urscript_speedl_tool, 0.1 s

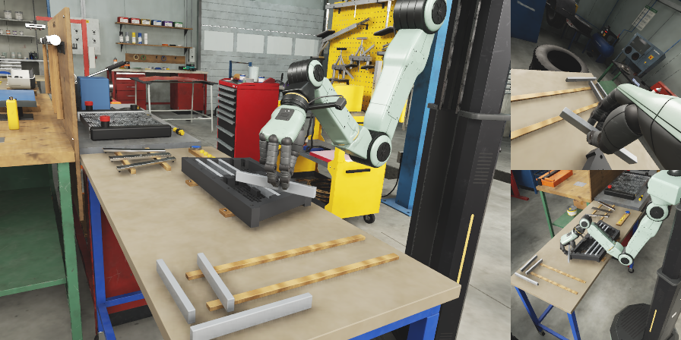R 76 261 845, -2 100 -5, -47 -6 -88, 7, tips 19 42 148, 30 67 150, 7 67 150, -13 51 67. Base. Camera 398, 1 28 96, 100 -5 0

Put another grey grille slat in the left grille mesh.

speedl(in_tool([-0.171, -0.128, 0.003, 0.03, -0.01, 0.73]), a=5)
rq_move(255)
set_thumb([0.000, 0.000, 0.000])
set_index([0.000, 0.000, 0.000])
set_middle([0.000, 0.000, 0.000])
set_ring([0.000, 0.000, 0.000])
set_base([0.000, 0.000, 0.00])
